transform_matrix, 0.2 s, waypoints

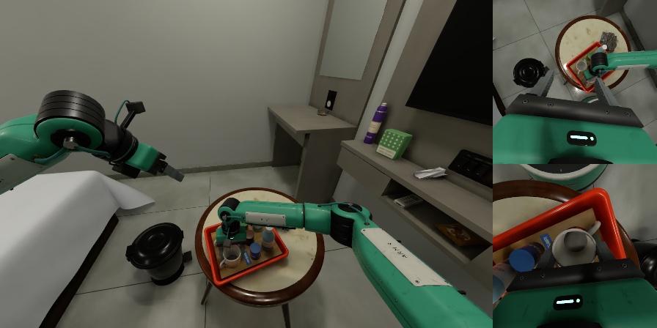R 505 57 531, -26 -1 -96, -15 99 2, 70. L 503 215 936, 52 -25 -82, -43 -90 0, 82. Base. Head 0 32. Camera 144 2 1184, 85 0 -53, 0 -100 0
right matrix: -0.954 -0.147 -0.263 0.505 -0.148 0.989 -0.015 0.057 0.262 0.025 -0.965 0.531; gripper: 0.070
left matrix: 0.737 -0.428 0.523 0.503 -0.349 -0.904 -0.248 0.215 0.579 0.000 -0.815 0.936; gripper: 0.082
base: 0.000 0.000 0.000
head: -0.001 0.551

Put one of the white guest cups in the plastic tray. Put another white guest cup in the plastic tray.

right matrix: -0.952 -0.144 -0.269 0.502 -0.145 0.989 -0.018 0.055 0.269 0.022 -0.963 0.528; gripper: 0.060
left matrix: 0.737 -0.428 0.523 0.503 -0.349 -0.904 -0.248 0.215 0.579 0.000 -0.816 0.936
